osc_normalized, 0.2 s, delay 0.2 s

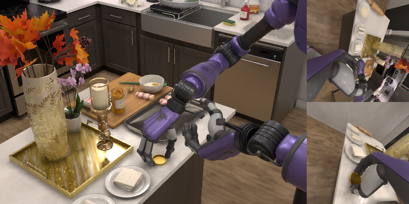R 725 -159 26, -1 1 -100, 94 34 0, 60, tips 27 38 217, 41 125 219, 11 125 219, -17 71 111, -37 69 100. L 635 142 440, 14 -99 10, -36 4 93, 84, tips 26 -27 218, 42 -137 219, 11 -137 219, -17 -71 116, -38 -69 105. Camera 925 1186 1149, -11 -85 -52, -99 14 -1

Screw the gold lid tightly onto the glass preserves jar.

[0.001, 0.000, 0.073, 0.000, 0.000, 0.000, 0.46, 0.000, 0.000, 0.000, 0.000, 0.000, 0.000, 0.000, 0.000, 0.000, 0.001, 0.004, -0.018, 0.001, 0.004, -0.016, 0.000, 0.000, 0.000, 0.000, 0.000, 0.000, -0.01, 0.000, 0.000, 0.000, 0.000, 0.000, 0.000, 0.000, 0.000, 0.000, 0.000, 0.000, 0.000, 0.000, 0.000, 0.000]
